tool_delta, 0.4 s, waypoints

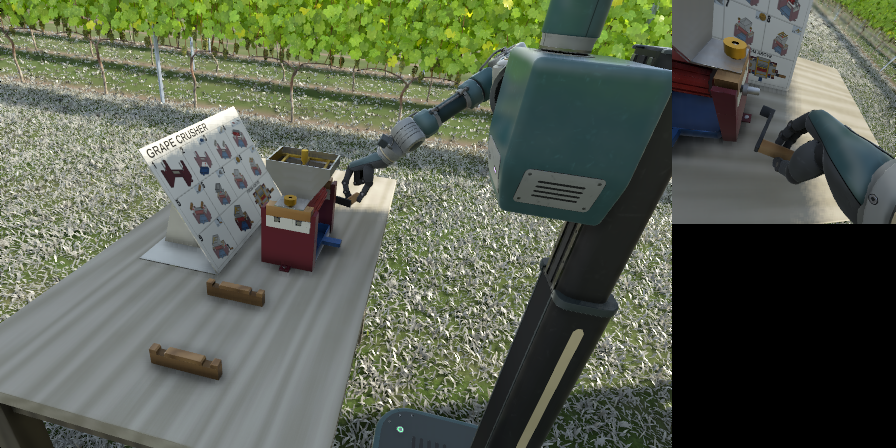R 93 472 1029, -13 96 -25, -84 3 55, 16, tips 15 32 124, 24 62 126, 7 63 125, -10 42 56, -22 42 51. Base. Camera 1325, 4 48 88, 100 -8 0

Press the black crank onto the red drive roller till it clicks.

R499498500500500500486t504528489i497485495m499486494r500500500l501499500 B470452543
